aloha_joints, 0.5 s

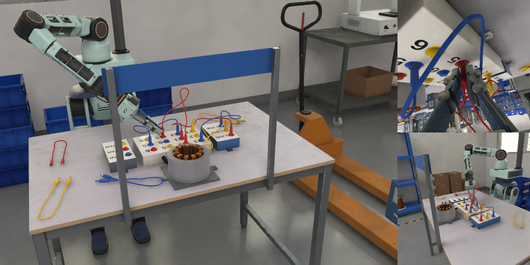R joints 51 75 50 120 -39 0 -58, 491 156 878, 30 69 -66, -92 40 0, 11. Torso joints 452. Base. Camera 1983 -203 1546, -86 31 -41, 35 94 -3
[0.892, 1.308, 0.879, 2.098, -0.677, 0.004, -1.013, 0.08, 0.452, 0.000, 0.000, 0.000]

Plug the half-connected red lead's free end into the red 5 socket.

[0.873, 1.307, 0.860, 2.087, -0.673, 0.003, -1.007, 0.00, 0.451, 0.000, 0.000, 0.000]
